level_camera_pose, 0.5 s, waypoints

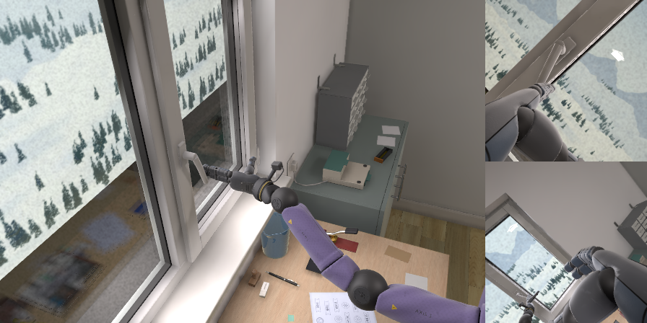R 677 535 916, -94 7 -35, -34 5 94, 83, tips 17 -11 104, 26 92 107, 7 92 107. L -55 690 976, -18 0 98, 98 1 18, 83, tips 17 11 104, 26 -130 85, 7 -130 85. Camera 1999, -3 58 82, 100 5 0
R669634479406507465466505594083t500500500i500500500m500500500 L486673494482500598598501518083t500500500i500500500m500500500

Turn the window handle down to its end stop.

R670634479 L483675489479499598598502521083i500498497m500498497
